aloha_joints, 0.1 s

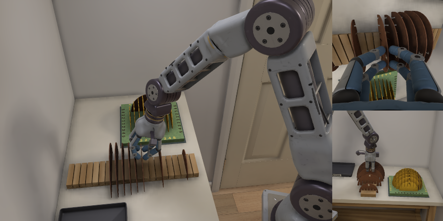R joints 20 22 120 24 28 -60, 801 -131 95, 27 10 -96, 90 33 29, 6, tips 18 -12 146, 18 10 146, -18 10 146, -18 -11 146. Torso joints 352. Base. Camera 566 536 854, 17 -75 -64, -97 -23 0
[0.347, 0.380, 2.091, 0.414, 0.480, -1.048, 0.05, 0.018, -0.012, 0.146, 0.018, 0.010, 0.146, -0.018, 0.010, 0.146, -0.018, -0.011, 0.146, 0.352, 0.000, 0.000, 0.000]

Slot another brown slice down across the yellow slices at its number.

[0.345, 0.383, 2.089, 0.411, 0.480, -1.043, 0.00, 0.018, -0.007, 0.146, 0.018, 0.006, 0.146, -0.018, 0.007, 0.146, -0.018, -0.007, 0.146, 0.352, 0.000, 0.000, 0.000]
